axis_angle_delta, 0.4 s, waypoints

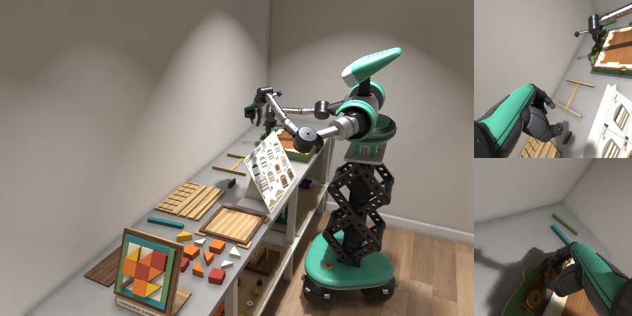R 652 -311 75, 0 1 -100, 24 -97 -1, 18, tips 14 30 124, 23 63 125, 6 62 125, -10 41 57, -22 41 51. L 532 238 350, 0 0 -100, -82 57 0, 20, tips 15 -22 124, 15 -71 125, 6 -43 74, -10 -41 66, -21 -39 60. Base. Camera -193 2071 1089, 37 -82 -43, -91 -41 0

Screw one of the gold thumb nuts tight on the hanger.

right rotation: -0.16 0.21 -0.96 1.8; gripper: 0.3; thumb: 0.3 1.1 -0.3; index: -0.1 -0.4 -0.1; middle: 0.0 -0.4 -0.2; ring: 0.0 0.2 -0.1; little: 0.0 0.1 -0.1
left position: 0.0 -0.1 0.0; gripper: 2.0; thumb: 0.0 0.0 0.0; index: 0.0 0.0 0.0; middle: 0.0 0.1 -0.1; ring: 0.0 0.0 -0.1; little: 0.0 0.0 0.0
base: 0.0 0.0 0.0
